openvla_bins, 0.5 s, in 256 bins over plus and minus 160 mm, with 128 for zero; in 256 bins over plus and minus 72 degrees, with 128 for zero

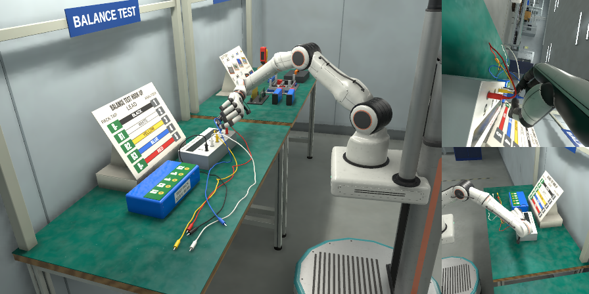R -16 -92 1711, -76 62 -19, 39 21 -90, 0, tips 24 53 154, 27 79 156, 9 64 89, -15 62 79, -31 60 72. Base. Camera 756, -5 -91 -42

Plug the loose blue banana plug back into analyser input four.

129 138 132 128 128 128 0 129 128 127 127 129 129 128 128 128 128 128 128 128 128 128 128 128 128
